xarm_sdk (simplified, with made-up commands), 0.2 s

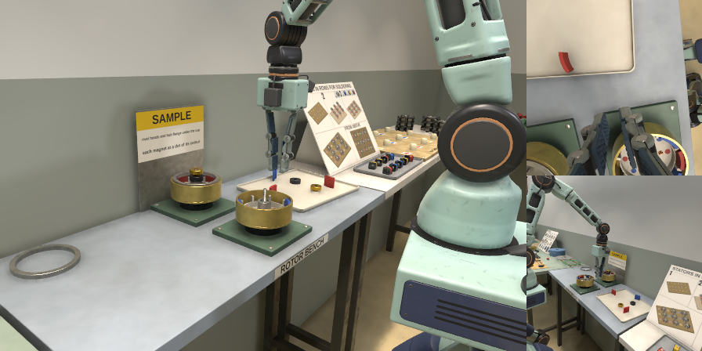R 408 -154 126, -1 1 -100, -100 9 1, 17. Base. Camera 61 640 358, 42 -86 -29, -89 -45 4
arm.set_servo_cartesian([407.8, -154.1, 125.7, 179.6, 0.3, -95.2])
arm.set_gripper_position(103)
base.move(0.0, 0.0, 0.0)

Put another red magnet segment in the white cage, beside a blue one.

arm.set_servo_cartesian([439.2, -205.1, 108.7, 180.0, -0.2, -93.2])
base.move(-0.1, -0.1, 0.0)
